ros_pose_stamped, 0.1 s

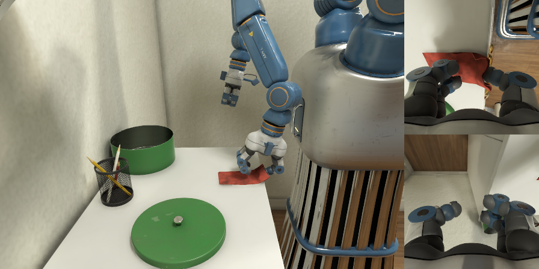R 379 -150 135, 26 17 -95, -2 98 17, 30, tips 0 -27 108, 15 26 110, -16 26 110. L 304 148 24, 28 0 -96, -96 0 -28, 33, tips 0 28 108, 15 -27 109, -15 -27 110. Camera 386 840 424, 9 -92 -39, -100 -8 -4
right_pose: {position: {x: 0.3789, y: -0.1499, z: 0.1353}, orientation: {x: 0.001, y: 0.988, z: 0.087, w: 0.131}}
right_gripper: {position: 0.0296}
right_thumb: {thumb_x: 0.0000, thumb_y: -0.0266, thumb_z: 0.1077}
right_index: {index_x: 0.0150, index_y: 0.0256, index_z: 0.1096}
right_middle: {middle_x: -0.0156, middle_y: 0.0255, middle_z: 0.1096}
left_pose: {position: {x: 0.3039, y: 0.1480, z: 0.0241}, orientation: {x: -0.699, y: 0.701, z: -0.099, w: 0.102}}
left_gripper: {position: 0.0329}
left_thumb: {thumb_x: 0.0000, thumb_y: 0.0284, thumb_z: 0.1079}
left_index: {index_x: 0.0154, index_y: -0.0271, index_z: 0.1094}
left_middle: {middle_x: -0.0152, middle_y: -0.0273, middle_z: 0.1098}

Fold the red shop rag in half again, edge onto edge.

right_pose: {position: {x: 0.3789, y: -0.1500, z: 0.1354}, orientation: {x: 0.001, y: 0.988, z: 0.087, w: 0.131}}
right_gripper: {position: 0.0298}
right_thumb: {thumb_x: 0.0000, thumb_y: -0.0259, thumb_z: 0.1079}
right_index: {index_x: 0.0151, index_y: 0.0257, index_z: 0.1100}
right_middle: {middle_x: -0.0156, middle_y: 0.0248, middle_z: 0.1098}
left_pose: {position: {x: 0.3006, y: 0.1481, z: 0.0228}, orientation: {x: -0.700, y: 0.700, z: -0.097, w: 0.097}}
left_gripper: {position: 0.0236}
left_thumb: {thumb_x: 0.0000, thumb_y: 0.0234, thumb_z: 0.1079}
left_index: {index_x: 0.0154, index_y: -0.0221, index_z: 0.1094}
left_middle: {middle_x: -0.0152, middle_y: -0.0213, middle_z: 0.1098}
